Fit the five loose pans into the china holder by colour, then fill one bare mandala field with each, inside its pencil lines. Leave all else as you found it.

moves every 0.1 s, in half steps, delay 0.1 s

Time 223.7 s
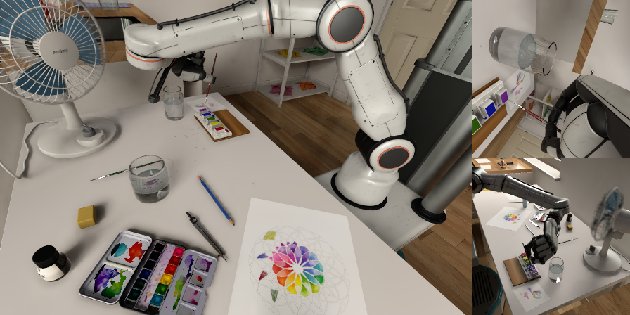C539 R481578446580545541451509587000t524556655i527577656m509564589r485561580l469557575e549521384

R501504499
R501502501
R500502503
R500500503
hold
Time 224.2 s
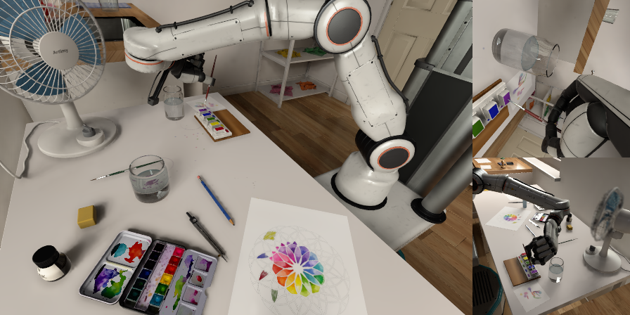C539 R481579446580545541451509587000t524556655i527577656m509564589r485561580l469557575e548521385

hold
R503498500
R504498499
R504498496
R504498496
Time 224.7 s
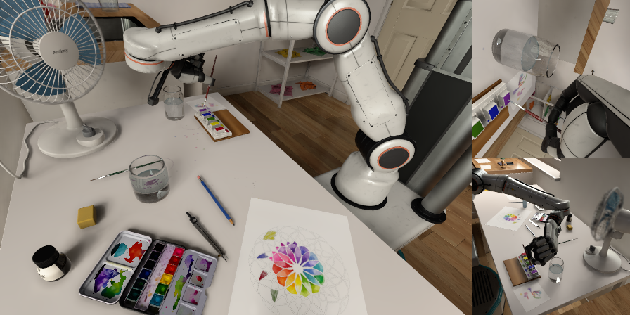C539 R481579446580545541451509587000t524556655i527577656m509564589r485561580l469557575e549521384

R504498496
R504500496
hold
hold
hold
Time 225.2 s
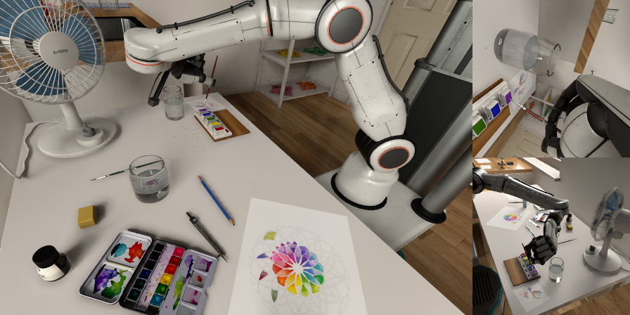C539 R482579445580545541451509587000t524556655i527577656m509564589r485561580l469557575e549521384

R500500503
hold
hold
hold
R500500503
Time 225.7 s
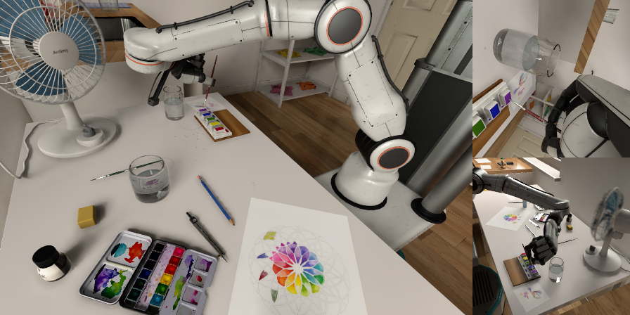C539 R481579445580545541451509587000t524556655i527577656m509564589r485561580l469557575e549521384

hold
R500500503
hold
hold
hold
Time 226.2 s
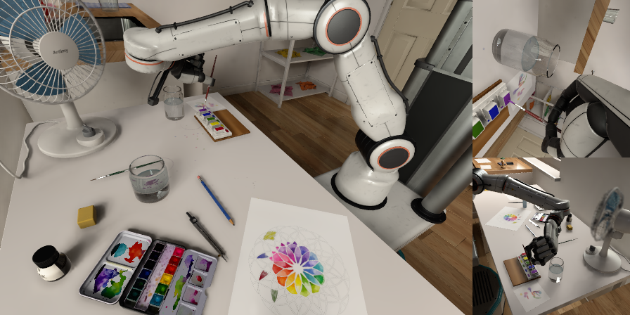C539 R481579446580545541451509587000t524556655i527577656m509564589r485561580l469557575e548521385

hold
hold
R503500497
R504500496
R504500496
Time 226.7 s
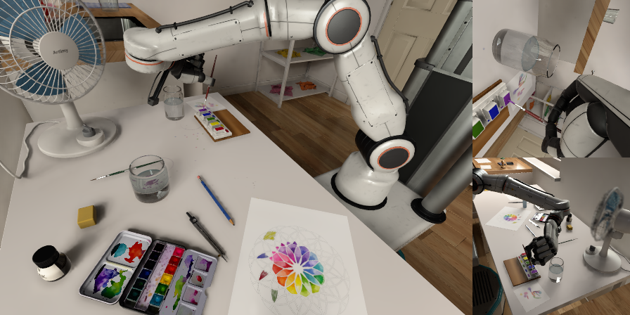C539 R481579446580545541451509587000t524556655i527577656m509564589r485561580l469557575e549521384

R504498496
hold
R503498497
hold
hold
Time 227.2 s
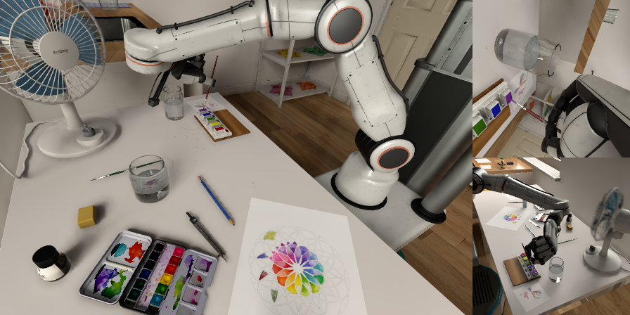C539 R482579445580545541451509587000t524556655i527577656m509564589r485561580l469557575e549521384

R501500501
hold
R500498503
R500498503
R501500504
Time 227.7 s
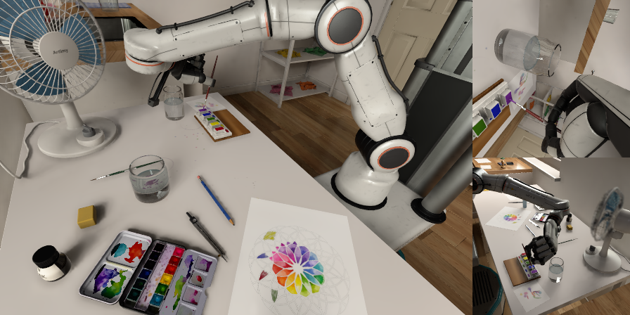C539 R481579445580545541451509587000t524556655i527577656m509564589r485561580l469557575e549521384

R500500503
R500498503
hold
R501500501
hold
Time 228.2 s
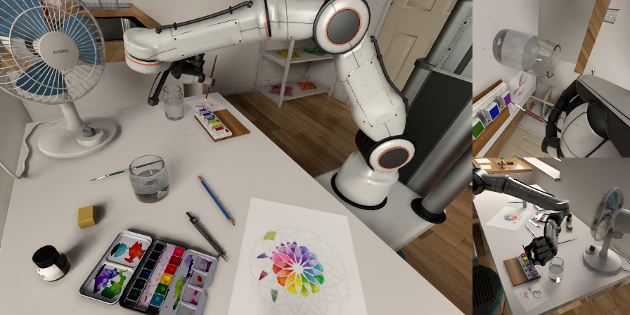C539 R481579446580545541451509587000t524556655i527577656m509564589r485561580l469557575e548521385

hold
R503498497
R504498496
R504500496
R504500496
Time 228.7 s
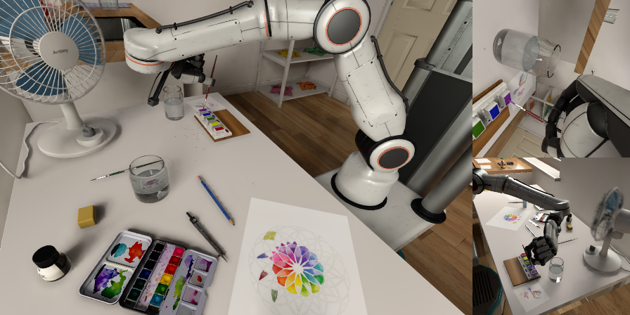C539 R481579446580545541451509587000t524556655i527577656m509564589r485561580l469557575e549521384

hold
R503500497
R503500497
R503500497
hold
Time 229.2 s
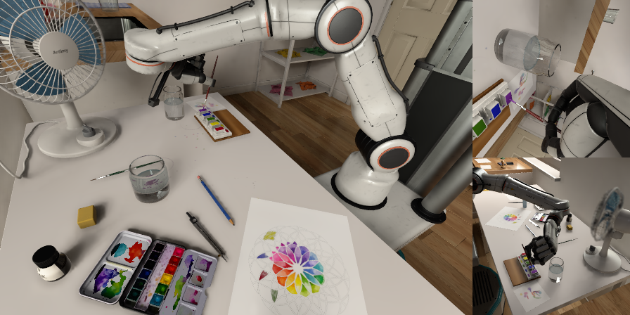C539 R482579445580545541451509587000t524556655i527577656m509564589r485561580l469557575e549521384

hold
R501500501
R500500503
R500500503
hold
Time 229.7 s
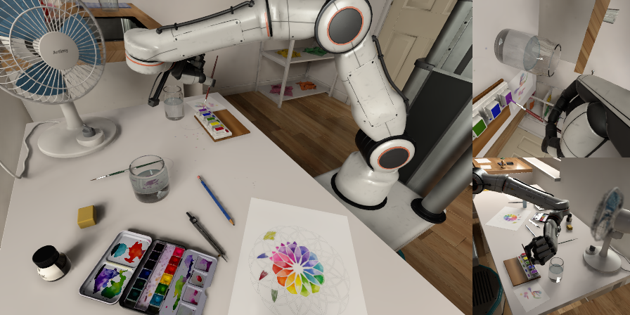C539 R481579445580545541451509587000t524556655i527577656m509564589r485561580l469557575e549521384

hold
R503490500
R501480499
R504476493
R510476484500498503500
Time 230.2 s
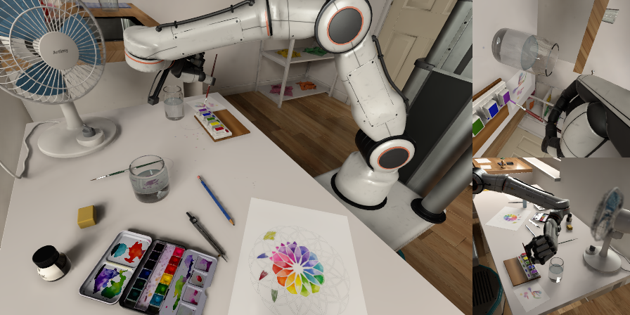C539 R481577445580545541451509587000t524556655i527577656m509564589r485561580l469557575e549520384

R516476473
R520478463499498504500
R525482449497498506500
R531482435496498507500
R537484424494496508500
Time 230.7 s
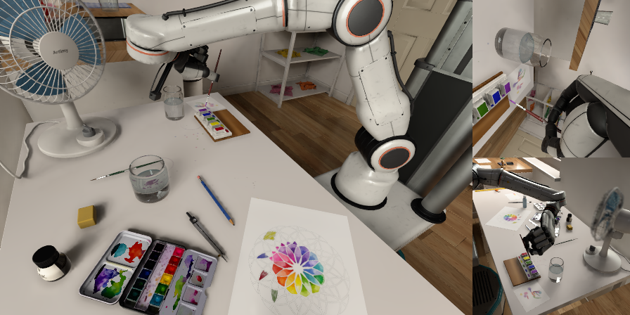C539 R486572435577549542448508585000t524556655i527577656m509564589r485561580l469557575e559514380

R541486417494496508500
R545488409494494511500
R548492407492494514500
R551492404489494514500
R551496404489494514500
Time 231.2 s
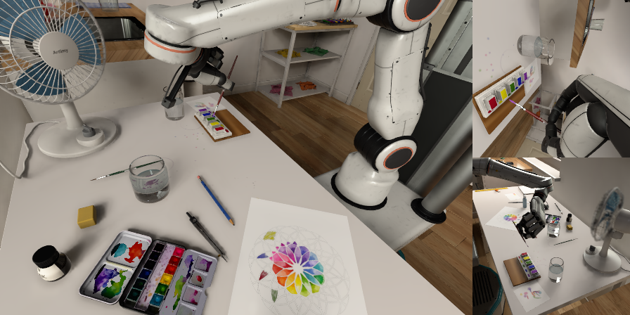C539 R497570411567559544442506581000t524556655i527577656m509564589r485561580l469557575e577506375

R551498404489494514500
R551500404487494516500
R551504404487492516500
R552506405484492516500
R551508407484492516500
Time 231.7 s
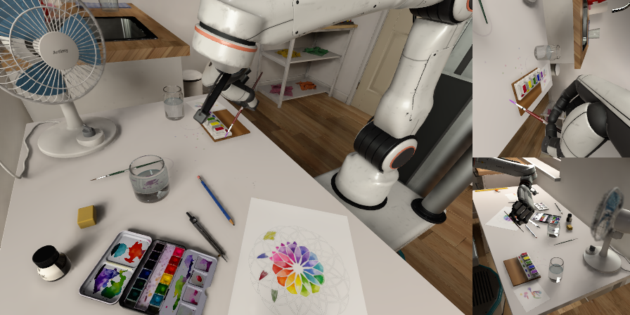C539 R510571384553573544434504575000t524556655i527577656m509564589r485561580l469557575e595502376

R549510405484492516500
R547512405483492514500
R548514404483492514500
R547516405483492514500
R547518405483492514500
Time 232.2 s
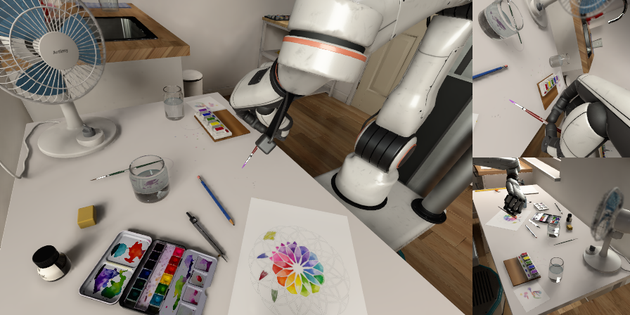C539 R522575358537585538426502568000t524556655i527577656m509564589r485561580l469557575e604502380

R544520408484494513500
R542522407483494511500
R541524405483492511500
R539526407484492510500
R538528408486494509500
